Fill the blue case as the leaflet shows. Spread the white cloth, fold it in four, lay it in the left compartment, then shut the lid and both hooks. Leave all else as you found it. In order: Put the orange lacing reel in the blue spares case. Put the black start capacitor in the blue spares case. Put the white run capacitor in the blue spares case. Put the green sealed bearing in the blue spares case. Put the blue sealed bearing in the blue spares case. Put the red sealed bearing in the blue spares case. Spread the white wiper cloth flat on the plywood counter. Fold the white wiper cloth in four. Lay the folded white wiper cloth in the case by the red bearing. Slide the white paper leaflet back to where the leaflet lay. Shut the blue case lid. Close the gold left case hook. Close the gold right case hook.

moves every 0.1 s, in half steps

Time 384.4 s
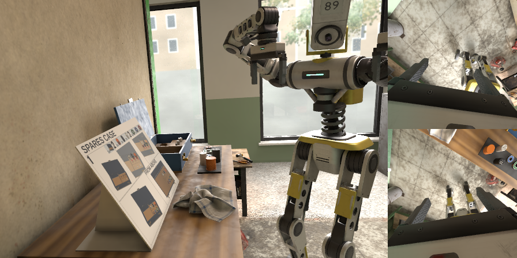C511 R559508488500600500444500583110e545464558 L636510438500600500444500583111e708471442

B549500500
B557500500
B562500500
B565500500
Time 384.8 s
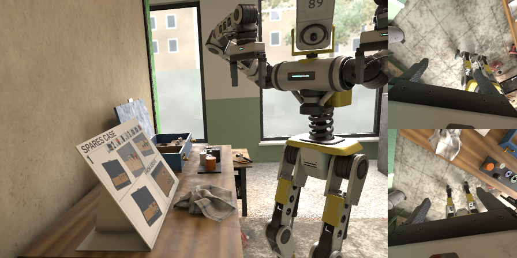C511 R538508474500600500444500583110e526464545 L615510424500600500444500583111e688471429

B564500500
B562500500
B557500500
B550500500
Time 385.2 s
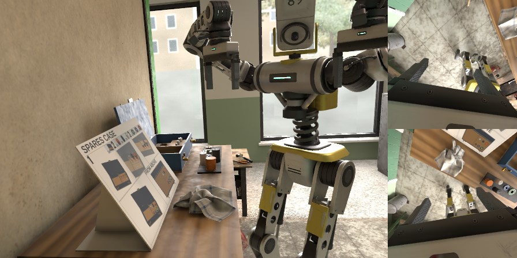C511 R516508459500600500445500583110e503464530 L593510409500600500444500583111e666471414

B540500500
B530500500
B518500500
B506500499
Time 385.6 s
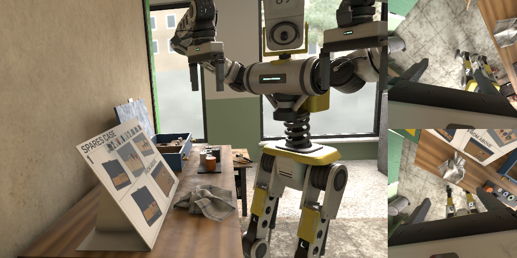C511 R507508453500600500445500583110e492464523 L583510402500600500444500583111e654470406

B500500492
B499500480
B500500466
R496502500 B500500454
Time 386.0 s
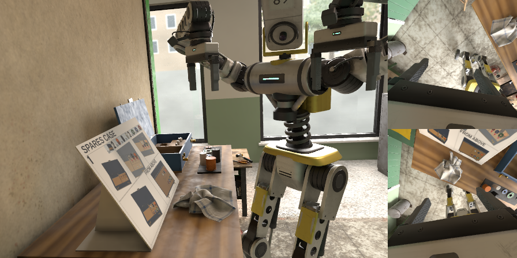C511 R503508459500600500451500587110e493464528 L576510404500600500450500587111e648471403

L497500501 B500500443
B500500435
R499500502 B501500429
B501500425
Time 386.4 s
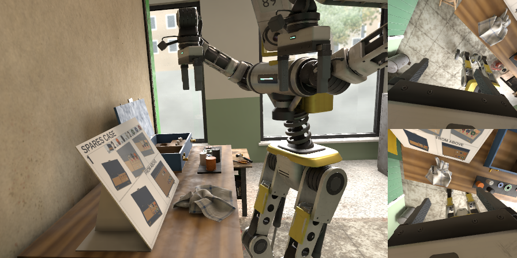C511 R495508478500600500469500595110e498464546 L555510409500600500469500595111e627470394

R499500502 B500500424
B500500424
B500500427
B500500433
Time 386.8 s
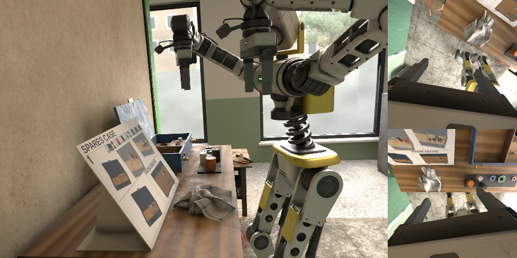C511 R490508497500600500488500599110e508464567 L535510418500600500488500599111e600470389

B500500441
B500500450
B500500461
R499500497 B500500473
